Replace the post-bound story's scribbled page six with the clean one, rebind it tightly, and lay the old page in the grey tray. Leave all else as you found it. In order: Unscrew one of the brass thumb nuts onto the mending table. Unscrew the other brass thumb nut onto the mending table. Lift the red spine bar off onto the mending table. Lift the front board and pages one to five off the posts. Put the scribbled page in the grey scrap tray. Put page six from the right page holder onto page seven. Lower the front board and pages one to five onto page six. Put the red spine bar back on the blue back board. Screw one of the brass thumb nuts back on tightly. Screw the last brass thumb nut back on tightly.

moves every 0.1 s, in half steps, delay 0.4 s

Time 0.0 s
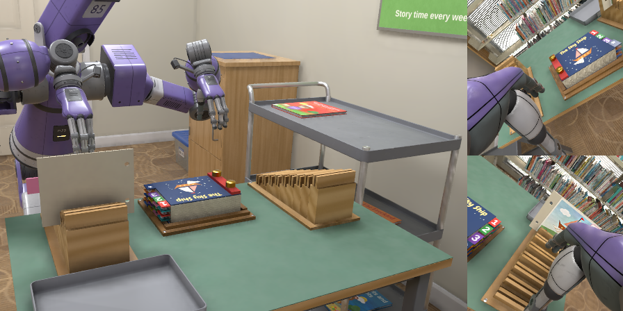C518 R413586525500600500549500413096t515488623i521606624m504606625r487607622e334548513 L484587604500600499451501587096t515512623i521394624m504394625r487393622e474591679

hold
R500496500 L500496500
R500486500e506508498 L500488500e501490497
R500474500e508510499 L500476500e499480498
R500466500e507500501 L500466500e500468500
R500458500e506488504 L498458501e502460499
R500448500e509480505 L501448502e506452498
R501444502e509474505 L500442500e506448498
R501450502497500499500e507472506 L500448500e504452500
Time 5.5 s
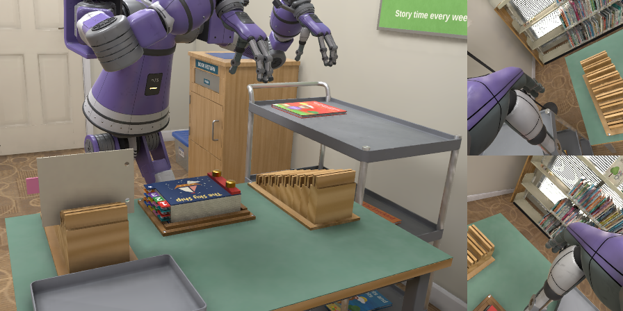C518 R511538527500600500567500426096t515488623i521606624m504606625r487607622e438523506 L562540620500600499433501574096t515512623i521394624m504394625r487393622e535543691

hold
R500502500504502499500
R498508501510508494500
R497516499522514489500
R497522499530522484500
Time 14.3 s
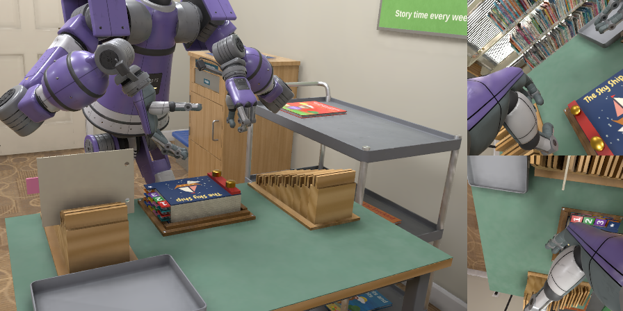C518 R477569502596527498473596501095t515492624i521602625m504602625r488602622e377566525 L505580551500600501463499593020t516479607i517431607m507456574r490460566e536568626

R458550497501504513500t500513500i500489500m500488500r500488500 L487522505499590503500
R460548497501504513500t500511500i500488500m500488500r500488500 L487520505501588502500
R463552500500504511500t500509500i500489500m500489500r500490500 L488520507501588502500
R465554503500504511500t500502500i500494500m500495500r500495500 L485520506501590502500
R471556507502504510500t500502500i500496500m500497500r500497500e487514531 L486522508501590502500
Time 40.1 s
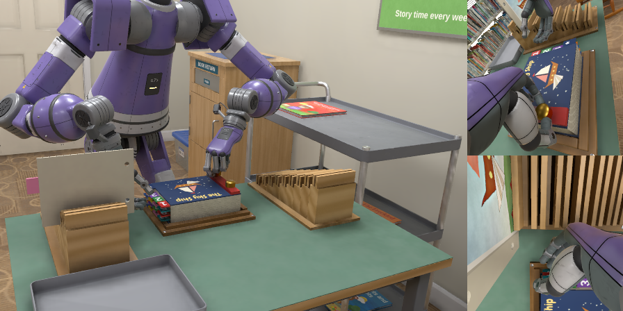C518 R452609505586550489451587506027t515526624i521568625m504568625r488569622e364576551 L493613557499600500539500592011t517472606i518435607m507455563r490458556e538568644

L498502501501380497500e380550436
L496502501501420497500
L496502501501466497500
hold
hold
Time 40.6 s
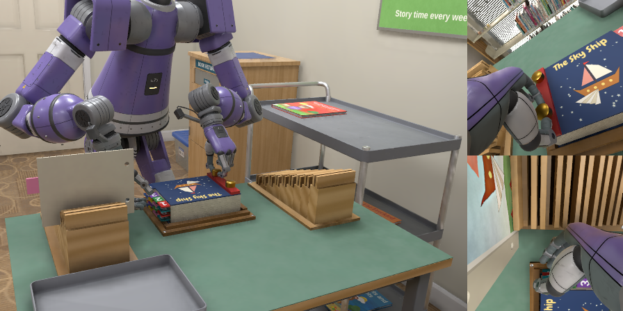C518 R452610505586550489450587506027t515526624i521568625m504568625r488569622e364576551 L493613557498600500443499582011t517472606i518435607m507455563r490458556e510589640

L498502501502502499500t501495498i501507498r500499500
L498502501502504499500t500498499i500503499
L498502501502506499500t500501500i500499500r500501500
L500502500502512499500r500501500
L502502499501552502500t500503500i500498500
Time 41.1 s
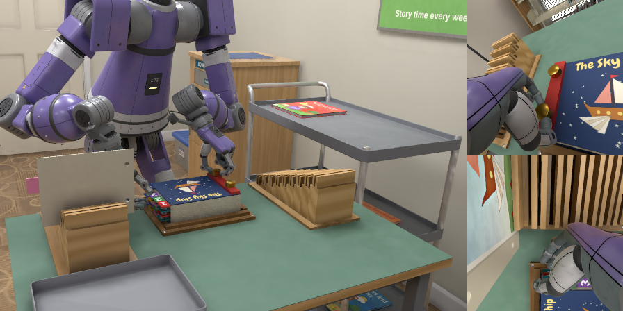C518 R452610505586550489450587506027t515526624i521568625m504568625r488569622e364576551 L493613557499600499411500546011t517472606i518435607m507455563r490458556e500592634

L501502497501596502500i500498500e596466552
L502502499501616502500t499504500i499497500
L500500500501622502500t499502500m500501502r500500502
L499498498499622503500t500501500m500501506r500501505e614420527
L499498498499622503500i500499500r500501505
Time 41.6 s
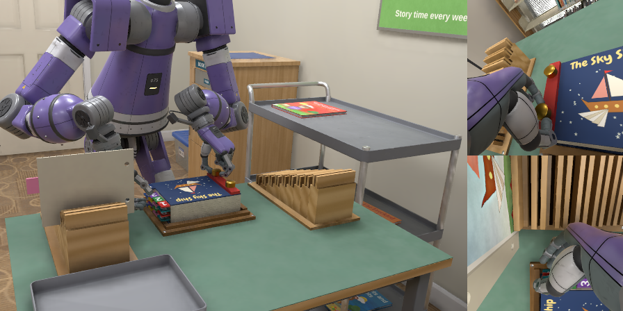C518 R452610505586550489451587506027t515526624i521568625m504568625r488569622e364576551 L493614557499600500421500561013t517473606i518434608m507455563r490458556e505591637

L500498500500620504500i500499500m500500506r500501506
L499498498500614504500m500500506r500501505
L501496497500614504500
L499496498500614504500r500500502
L499496496499620503500
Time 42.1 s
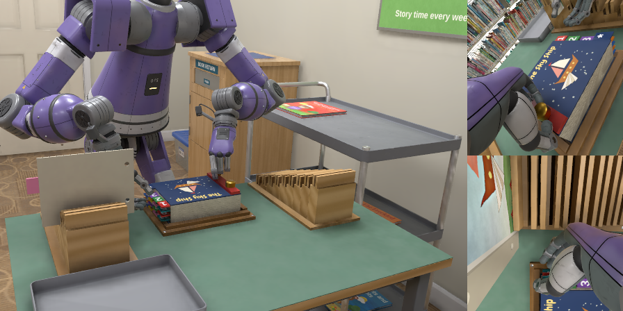C518 R452610505586550489450587506027t515526624i521568625m504568625r488569622e364576551 L492614557501600501518499598017t517476606i517431608m507456568r490459560e534573645

L497498497499622503500m500500501
L496498500501620502500
L496498501501622502500
L498498501501622502500
L498498501502622499500
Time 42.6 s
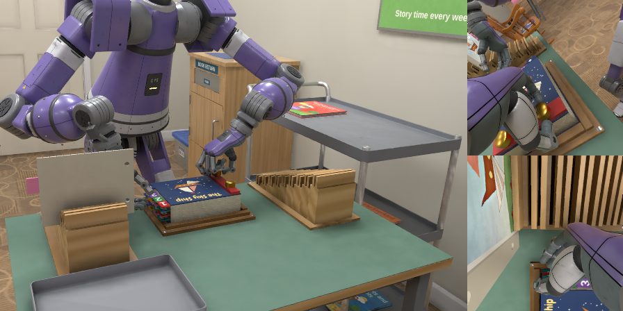C518 R452610505586550489450587506027t515526624i521568625m504568625r488569622e364576551 L492614557500600500595500532018t517476606i517430608m506456573r490460565e544560629

L498498501501622497500e458460407
L500498500500618500500e464446415
L502498499502582499500
Le488480477
L501500502
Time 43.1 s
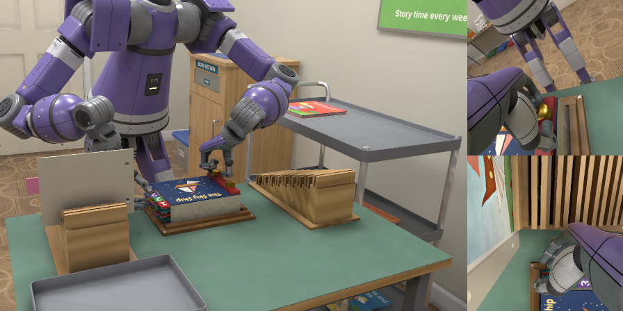C518 R452610505586550489450587506027t515526624i521568625m504568625r488569622e364576551 L492614557499600499579501438018t517476606i517430608m506456574r490460566e535556603

L500498500500500500500
L500500500
hold
Lt500498500i500502500
Lt500495500i500505500
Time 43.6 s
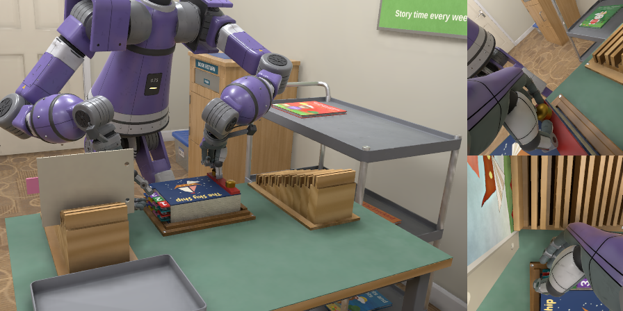C518 R452610505586550489450587506027t515526624i521568625m504568625r488569622e364576551 L492614557499600500520500402018t517476606i517430608m506456574r490460566e530547591

L500500500500498500500
Li501505500
L500500500500498500500t500503500i500501500
L500500500500498500500t500500499i500503499m500500499
L500500500500494500500t501496498i501505497m500500497r500500497
L500500500499458498500t501493498i502507497
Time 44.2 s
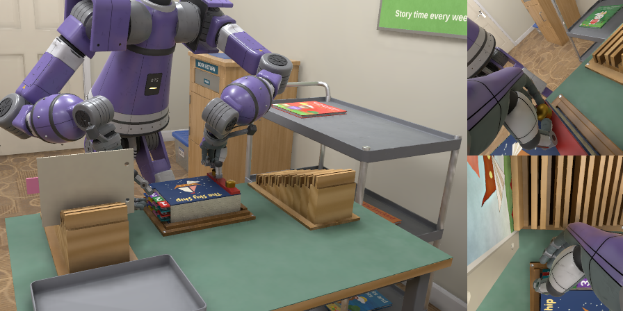C518 R452610505586550489450587506027t515526624i521568625m504568625r488569622e364576551 L492614557499600500521500402012t517473606i517434608m507456574r490460566e530548591

L499502498499412498500i501506497m500500497r500500497
L499502498500386500500t501493498i501508497m500500497r500500497e548520571
L502502499498382501500m500500497
L502502499500380500500m500500497r500500497
L502502499500380500500m500500497r500499497e543512601
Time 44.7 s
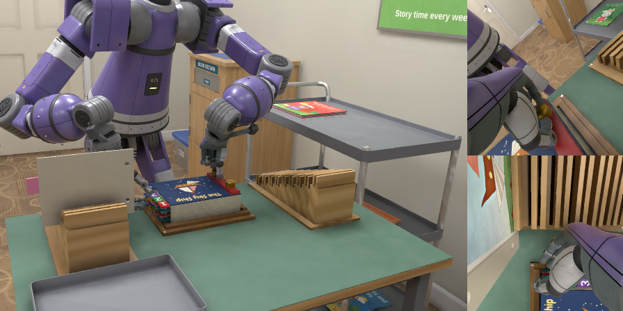C518 R452610505586550489450587506027t515526624i521568625m504568625r488569622e364576551 L492614557499600500526500403011t517472606i518436607m507456572r490460564e531548593

L502504499500378500500
L502504499499380498500m500500497r500499498
L502504499500384500500e509526598
L500504500498384501500m500500497r500499498e476566600
L501504502499386498500e452582590
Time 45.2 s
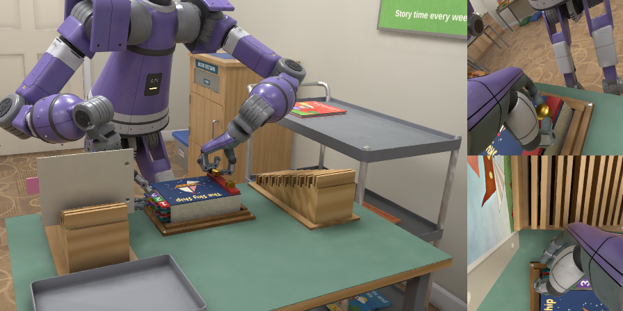C518 R452609505586550489451587506027t515526624i521568625m504568625r488569622e364576551 L492613557500600500599500485011t518472606i518436607m507456567r490459559e543553616

L501504502499388498500
L501506502499386498500t500493497m500499499r500499499
L501506502499386498500
L501504502501380497500
L501504502501378497500
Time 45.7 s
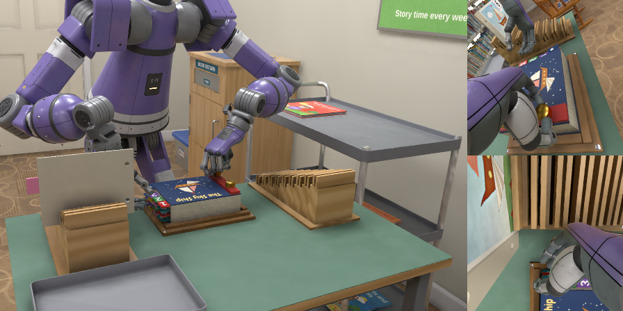C518 R452609505586550489450587506027t515526624i521568625m504568625r488569622e364576551 L492613557499600500560500580011t518472606i518436607m507456563r490458556e542564641

L499504503501378497500
L499504503501378497500e378556437
L499502503501408497500
L498502501501452497500
hold
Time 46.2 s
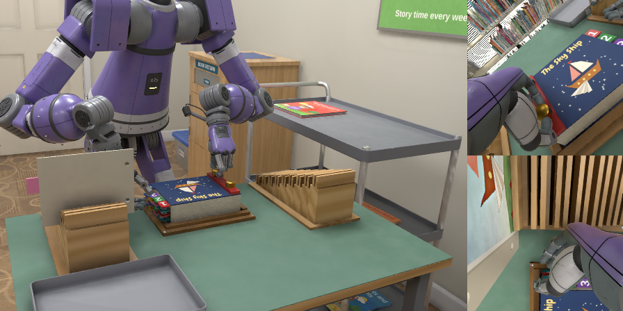C518 R452610505586550489450587506027t515526624i521568625m504568625r488569622e364576551 L493613557498600500459500591011t518472606i518436607m507455562r490457555e520584644

hold
hold
L499502503502502499500t500497498i501504499
L499502503502504499500t501500500i500501500
Lt500501500i500499500
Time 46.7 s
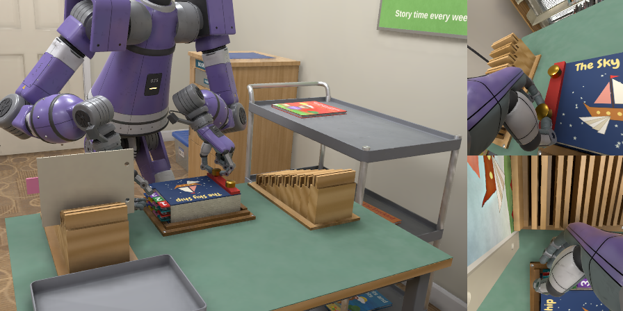C518 R452609505586550489450587506027t515526624i521568625m504568625r488569622e364576551 L493613557499600499411500546011t517471606i518435607m507455562r490457555e501592634

L500502500500512500500t499502500i499498500
L499502498500552500500t499503500i500498500
L501502497501596502500t499504500i499497500e596464552
L502502499501616502500i500497500
L502500499501622502500m500501503r500501503
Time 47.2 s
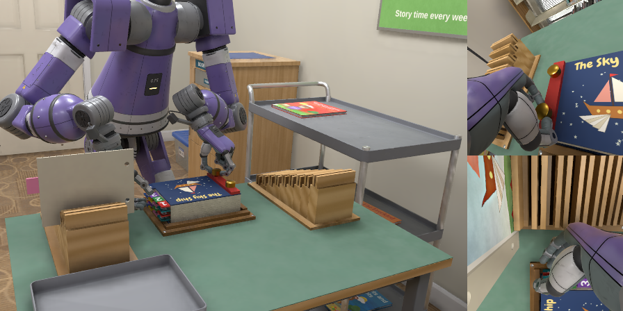C518 R452610505586550489450587506027t515526624i521568625m504568625r488569622e364576551 L493613557499600500412500548012t518472606i518434607m507455562r490457555e501592634

L499498498499622503500i500499500m500501506r500503506e613420528
L499498498500622504500m500500507r500502507
L500498500500620504500m500500506r500502506
L501496497500618504500m500500506r500500505
L501496497500612504500r500500503
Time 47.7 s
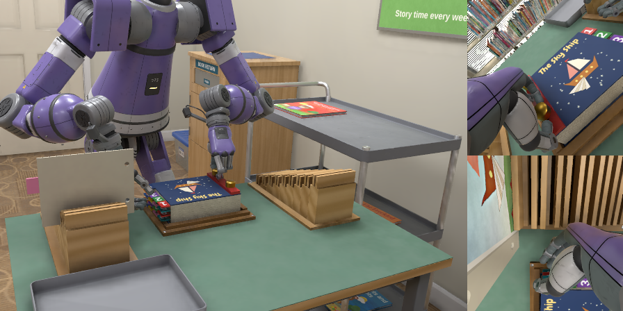C518 R452609505586550489450587506027t515526624i521568625m504568625r488569622e364576551 L493614557500600501473499596018t517476606i517430607m507456563r490457556e523582645

L500496496500608504500r500500502
L499498496499614503500
L497498499499618503500
L496496500501620502500
L497496499501620502500
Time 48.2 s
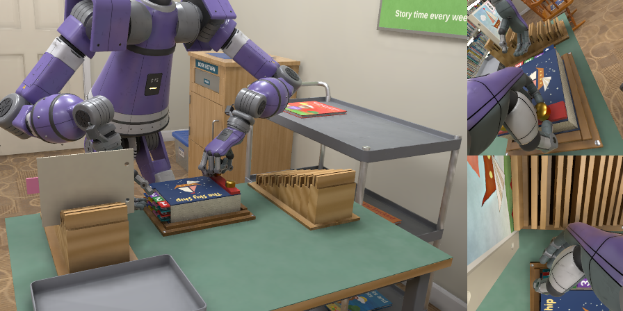C518 R452610505586550489450587506027t515526624i521568625m504568625r488569622e364576551 L492614557500600501579499561018t517476606i517430607m507456573r490460565e543562638

L498498501501620502500
L498498501500622500500m500500501
L498498501502622499500e457462405
L498498501501620497500e462446412
L502498499501586497500e474454441
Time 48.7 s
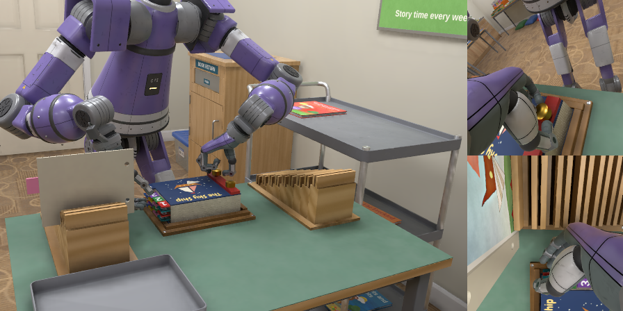C518 R452610505586550489450587506027t515526624i521568625m504568625r488569622e364576551 L492614557499600499591501459018t517476606i517430607m507456574r490460566e540557614

L502498499502536499500
hold
hold
Lt500499500i500501500
L500500500499498498500t501495500i501505500
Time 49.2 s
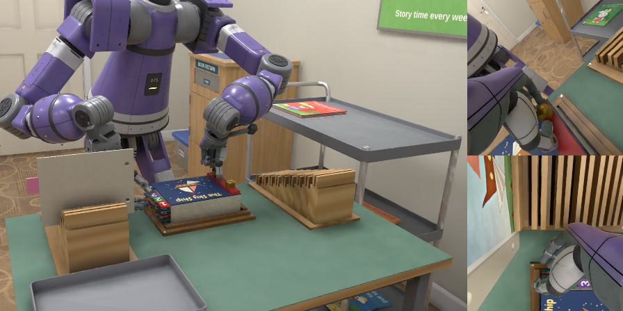C518 R452610505586550489450587506027t515526624i521568625m504568625r488569622e364576551 L491613557499600500521500402018t517476606i517430607m507456575r490460566e530548592

hold
L500500500500496500500i500505500
Lt500501500i500505500
L500502500500490500500t500501499i500502499m500500499
L500502500500450500500t500497499i501504498m500500497r500500498
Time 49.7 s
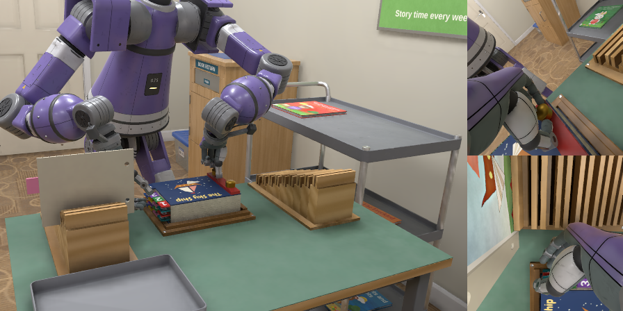C518 R452610505586550489450587506027t515526624i521568625m504568625r488569622e364576551 L492613557500600500521500402014t517474606i518433608m507456575r490460566e530548591

L499502498500406500500t500493498i501506497r500500497e539516553
L501500497500384500500m500500497
L501500497500380500500t501492497i501508497m500500497r500500497
L501502497500378500500m500500497r500500497e548514597
L501502497499382498500m500500497
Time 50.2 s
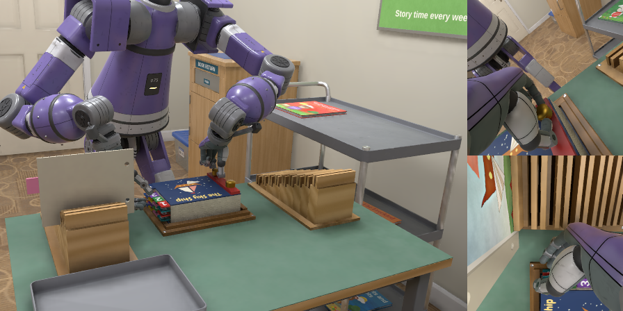C518 R452610505586550489451587506027t515526624i521568625m504568625r488569622e364576551 L492614557500600500545500411012t517473606i518436607m507456573r490460565e532549594

L502502499499380498500m500500497r500499497
L502504499500382500500
L502504499498382501500t500493497m500500497r500499497e504532600
L500504500497388499500e470570596
L501504502499388498500m500500497r500499498e451582582
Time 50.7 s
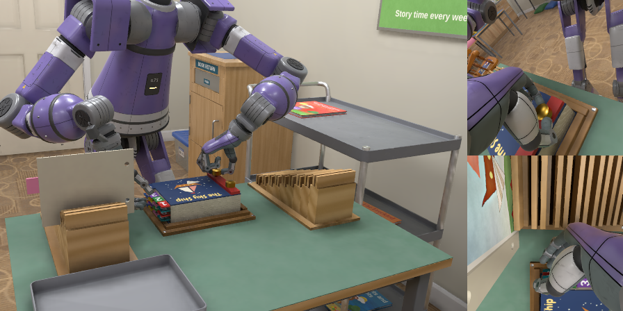C518 R452609505586550489451587506027t515526624i521568625m504568625r488569622e364576551 L492613557500600500600500501011t518472606i518435607m507456568r490460561e544553617

L501506502501388497500
L501506502501386497500
L501504502499384498500m500499499r500499499
L501504502499380498500
L501504502501380497500
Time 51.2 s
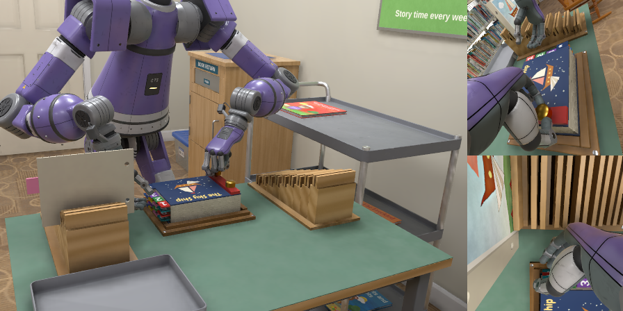C518 R452610505586550489450587506027t515526624i521568625m504568625r488569622e364576551 L492613557499600500548500588011t518472606i518435607m507456564r490458557e542565642

L499504503501380497500
L499504503501380497500e380550438
L497502503501414497500
L499502503501462497500
hold
